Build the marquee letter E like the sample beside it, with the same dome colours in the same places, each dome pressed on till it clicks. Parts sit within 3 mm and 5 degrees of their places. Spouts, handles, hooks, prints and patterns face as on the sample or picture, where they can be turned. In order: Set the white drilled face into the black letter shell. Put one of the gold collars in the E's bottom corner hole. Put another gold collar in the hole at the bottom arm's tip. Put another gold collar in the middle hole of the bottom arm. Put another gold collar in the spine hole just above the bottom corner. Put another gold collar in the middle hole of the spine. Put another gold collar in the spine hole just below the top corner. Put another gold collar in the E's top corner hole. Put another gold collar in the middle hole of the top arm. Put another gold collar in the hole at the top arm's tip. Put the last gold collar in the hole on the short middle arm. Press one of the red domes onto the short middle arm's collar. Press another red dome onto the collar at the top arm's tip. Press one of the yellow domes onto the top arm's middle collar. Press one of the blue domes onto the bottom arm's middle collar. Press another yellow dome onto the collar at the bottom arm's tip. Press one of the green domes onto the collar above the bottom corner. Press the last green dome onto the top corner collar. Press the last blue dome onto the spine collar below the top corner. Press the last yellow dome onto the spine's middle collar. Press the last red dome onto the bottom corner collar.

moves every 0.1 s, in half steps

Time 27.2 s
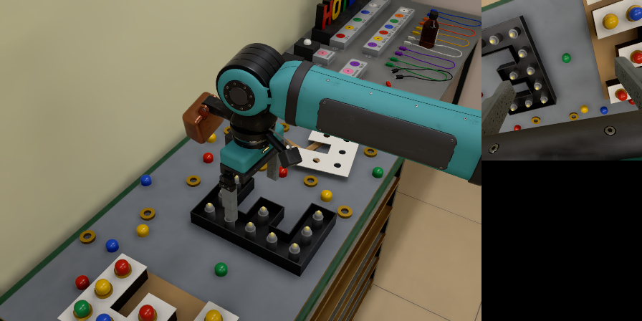C541 R502659404500600500440500420110

R503498500
R508506513
R518516536500498500500
R531532565500496500500
R542544591500494500500
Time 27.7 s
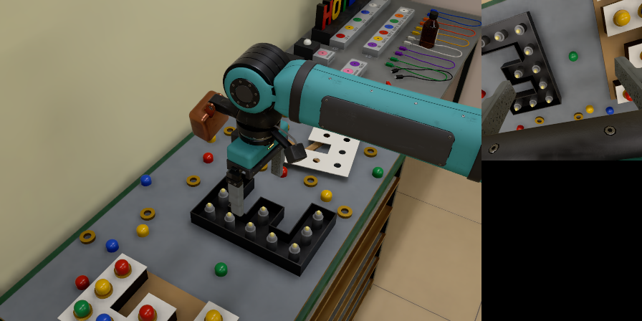C541 R505663412500600500441500419110

R549550603500494500500
R551552610500492500500
R552554608502492501500
R551554610502492501500
R551554607502494501500
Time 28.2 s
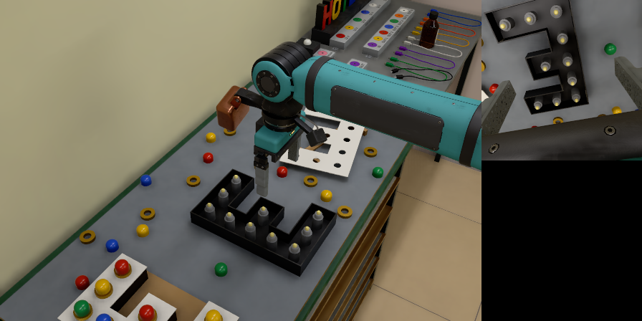C541 R516676436500600499446499416110

R549552608501494498500
R549552608501494498500
R551552607501494498477
R551554607502494501500
R551554607502492501500
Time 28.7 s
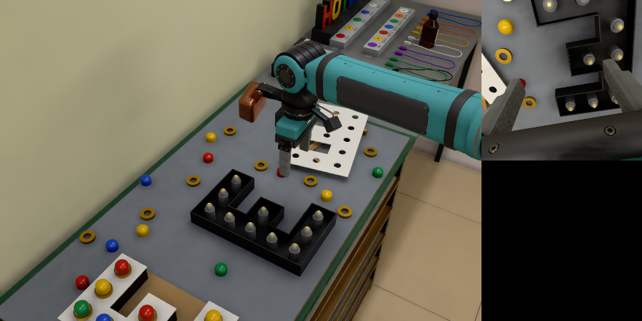C541 R527688461500600499450499413087

R551554607502492501500
R548554607501492498500
R548554607501494498500
R548554607501494498500
R551552607503494500500
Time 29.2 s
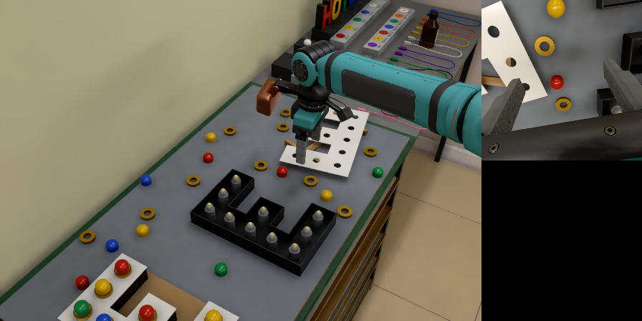C541 R536700483500600499454499411087

R551552607503492500500
R549552606
R548554607500494500500
R548552607500494500500
R549554606500492500500
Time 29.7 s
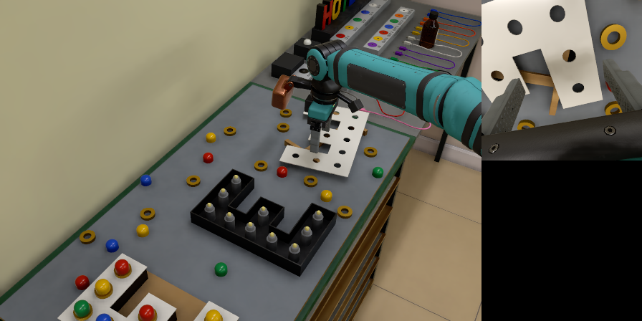C541 R548713510500600499460499409087

R549552603503492500500
R547550602503492500500
R542544591
R532534571500496500500
R521520543
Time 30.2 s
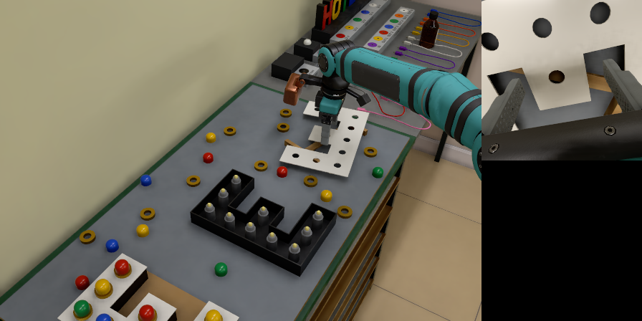C541 R557724531500600499464499407087

hold
R502498504
hold
hold
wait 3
R501494496
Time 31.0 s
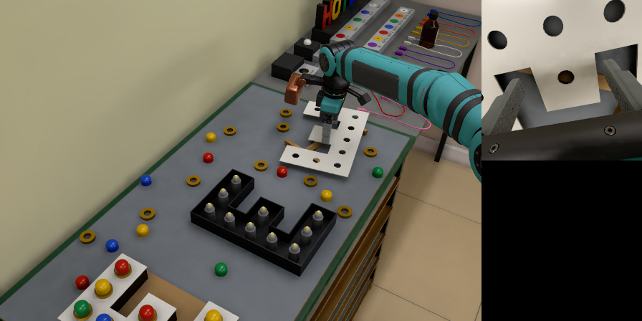C541 R558725532500600500464499407087

R502492494
hold
hold
hold
R500500497
R498502496
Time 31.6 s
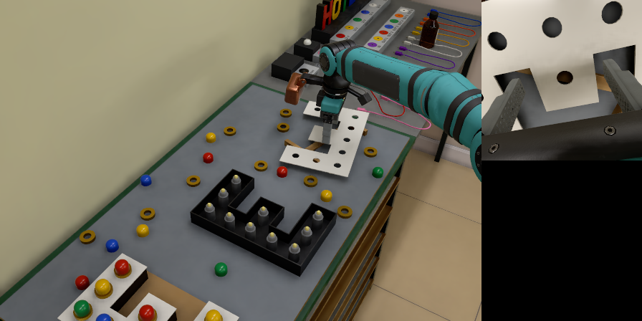C541 R558725532500600500464500407087

R496506495
R498510496
R501516496
R502518497
R502514497
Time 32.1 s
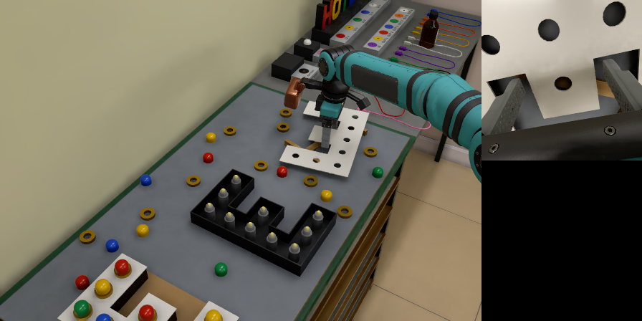C541 R558728531500600500464499407087

R501508498
hold
hold
R500496497503500500470
hold
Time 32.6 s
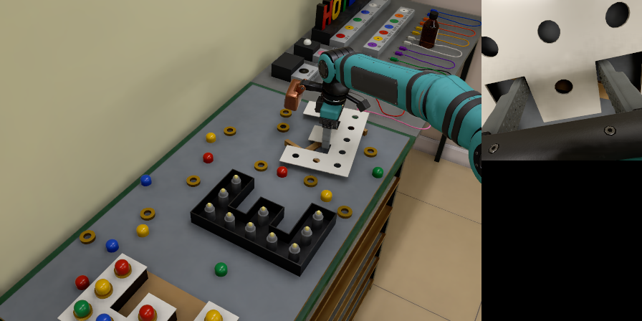C541 R558729531500600500464500407070

hold
R500496497500500500500
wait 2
R494474488500506500500
R485454474500516500500
R472442454500528500500
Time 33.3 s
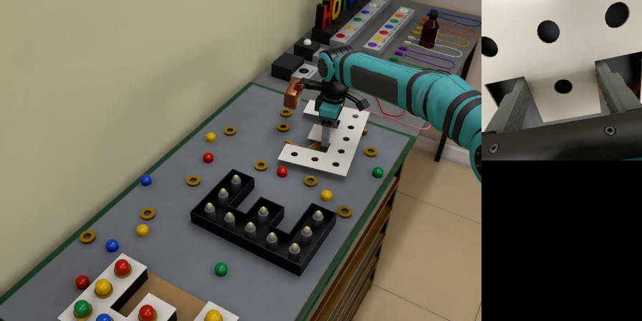C541 R557726530500600500461500408070

R464450441500536500500
R458464432500542500500
R457472431500544500500
R458478429500544500500
R457482431500542500500
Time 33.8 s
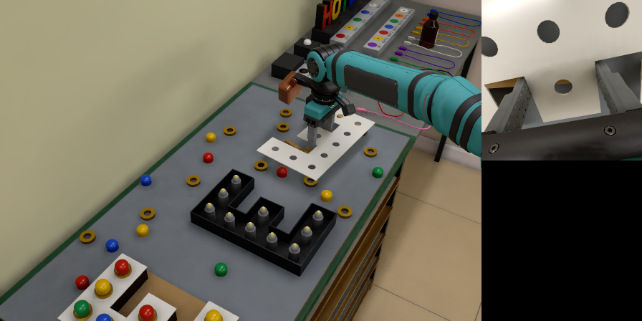C541 R548718516500600500434500425070

R457486431500542500500
R457488431500542500500
R458490429500544500500
R458490429499544502500
R457490431499544502500
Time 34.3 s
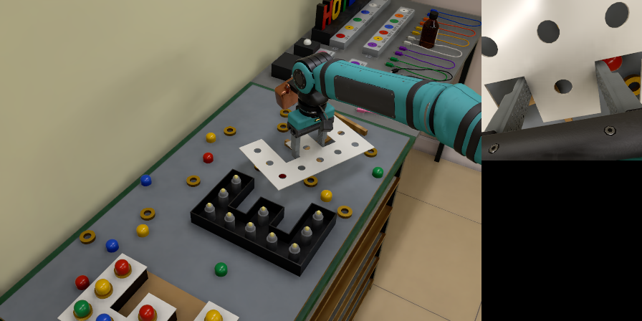C541 R538717501500600500413500451070

R457490431500542500500
R457490431500542500500
R458490429500544500500
R457490431500544500500
R457492431500544500500
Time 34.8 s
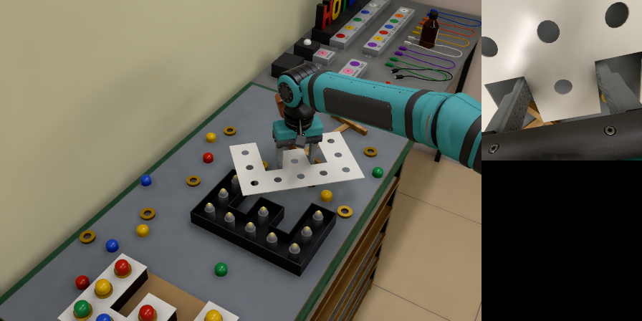C541 R529715486500600500401500484070

R455492430500542500500
R457490431500544500500
R457492431500544500500
R457496431499544502500
R458496429499542502500
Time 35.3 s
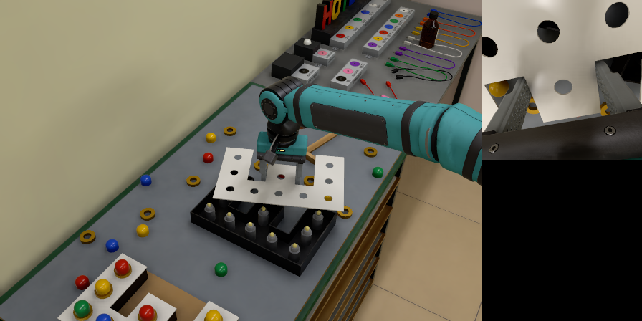C541 R519714470500600500402500518070

R458498429499542502500
R458502432500542500500
R459510435500542500500
R468516446500534500500
R477522461500524500500
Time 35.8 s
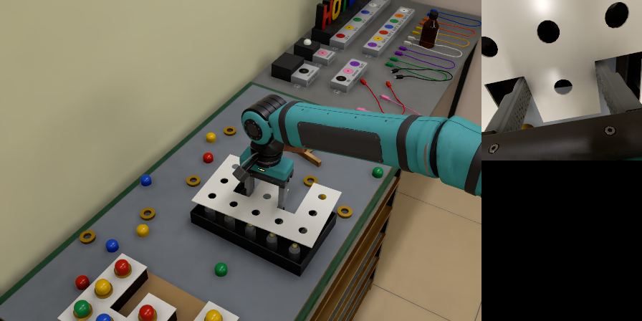C541 R510716456500600500413500549070

R488518479500512500500
hold
hold
hold
R501496498
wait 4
R503500500500502500500
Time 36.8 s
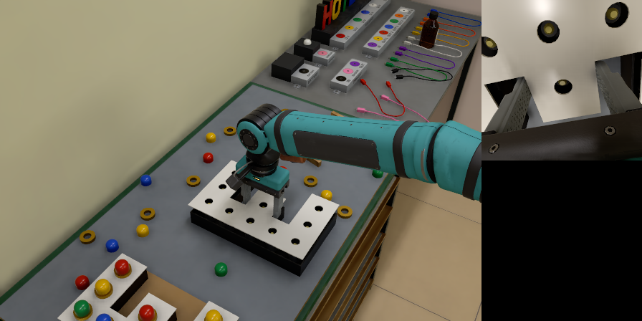C541 R508719453500600500415500553070

R501504498
R501508498
R502510497
R502512497
R501512498
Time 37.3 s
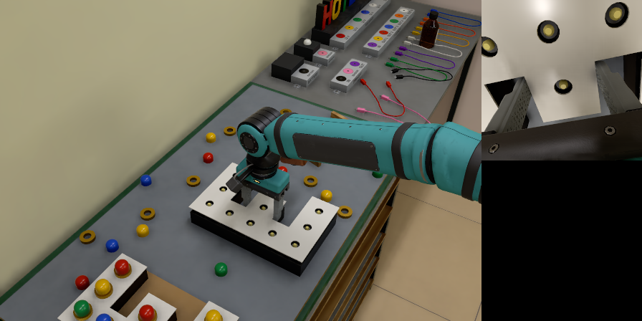C541 R508721453500600500416500554070

R501510498
R501510498
R501508498
R501508498
hold
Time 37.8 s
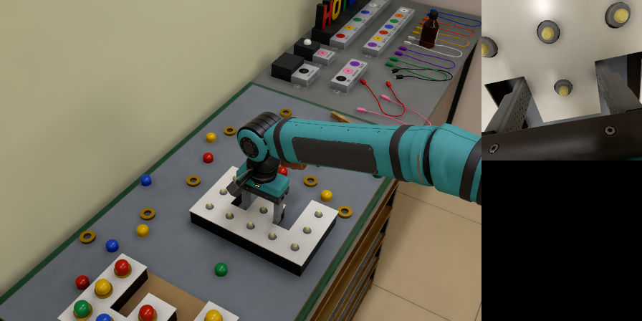C541 R508724453500600500416500554070

R501502498
R501498498500502500500
hold
hold
R501496498500500500512
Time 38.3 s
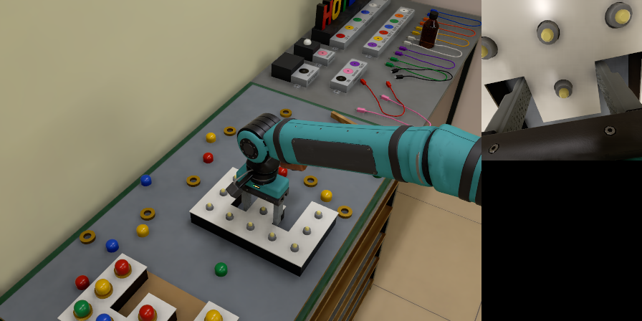C541 R508724453500600500416500555070

hold
hold
hold
R502496501
R502476507500498500500
R506452519500494500500
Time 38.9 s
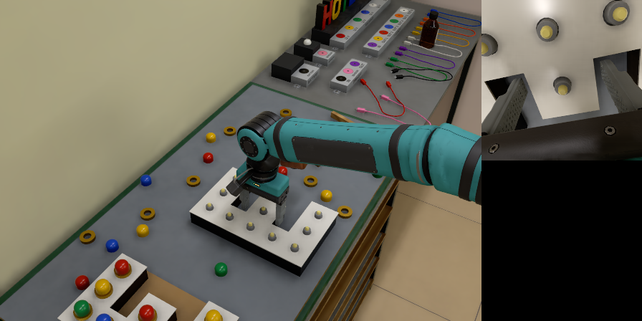C541 R508722454500600500416500554082

R512446554500482500500
R520460594500468500500
R524484622500460500500
R527498632500456500500
R528506630500456500500
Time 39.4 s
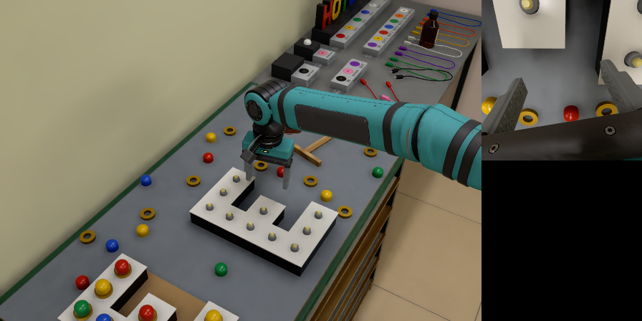C541 R512717476500600500405500530082

R527510632502456501500
R526512631502456501500
R527512629502456501468
R527510629500456500500
R527510632502456501500
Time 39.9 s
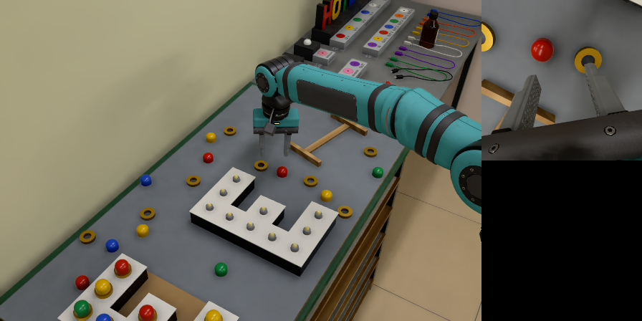C541 R518719506500600499400500496050

R526510631502456501500
R528510630502456501500
R527510629501456498500
R527510629501458498500
R526512631503458500500
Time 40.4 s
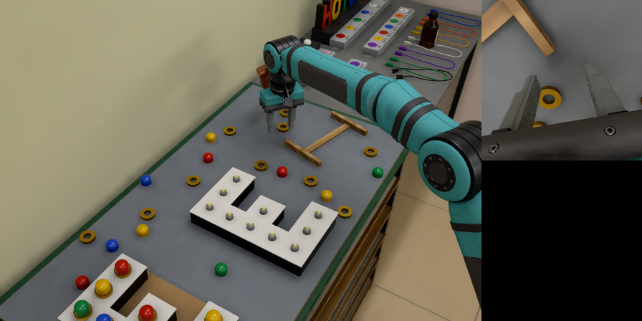C541 R524722536500600499407500463050

R525512628502456501500
R528512627502456501500
R524516622500458500500
R521520600500468500500
R513524569500476500500
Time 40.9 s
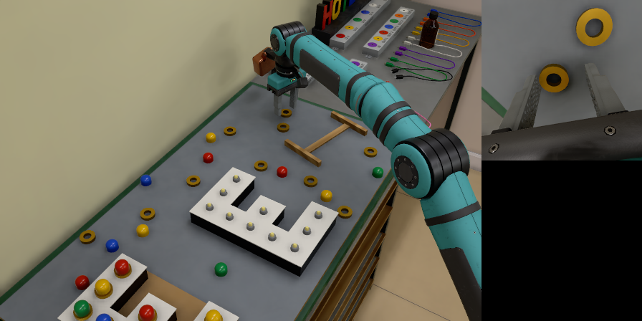C541 R529727563500600499423499436050

R507514535
R503504512
hold
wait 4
R499496494
hold
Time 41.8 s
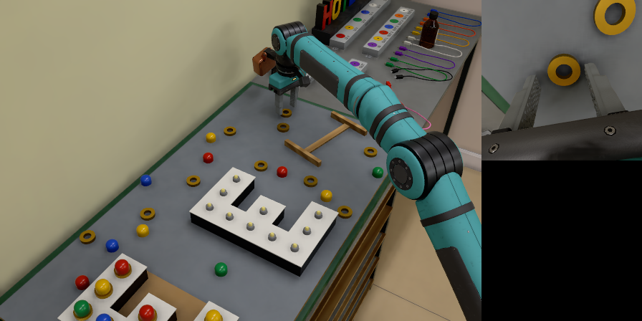C541 R529729566500600499425499433050

hold
hold
R501498496502498501500
R500502493
R500506493
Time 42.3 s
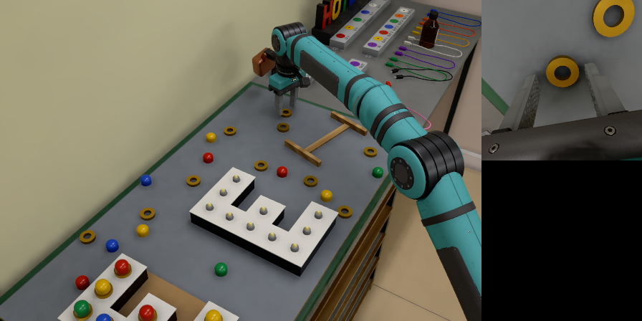C541 R529729565499600500426499433050

R499512494
R500514497
R500510497
hold
hold
